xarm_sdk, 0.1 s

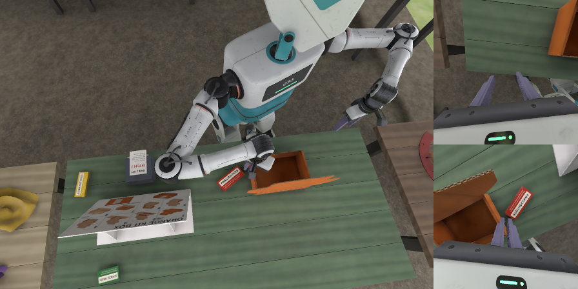R 301 -232 136, 0 -4 -100, -85 -53 2, 9. L 361 246 151, 0 0 -100, -18 -98 0, 61. Base. Camera 429 -481 1053, -30 19 -94, 52 86 1
right.set_servo_cartesian([301.2, -232.3, 136.4, 178.8, -1.9, -58.2])
right.set_gripper_position(58)
left.set_servo_cartesian([360.8, 245.5, 151.5, -180.0, -0.1, -10.3])
left.set_gripper_position(405)
base.move(0.0, 0.0, 0.0)

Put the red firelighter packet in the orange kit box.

right.set_servo_cartesian([301.2, -232.1, 136.2, 178.8, -1.9, -58.2])
right.set_gripper_position(38)
left.set_servo_cartesian([360.7, 245.5, 151.6, -180.0, -0.1, -10.3])
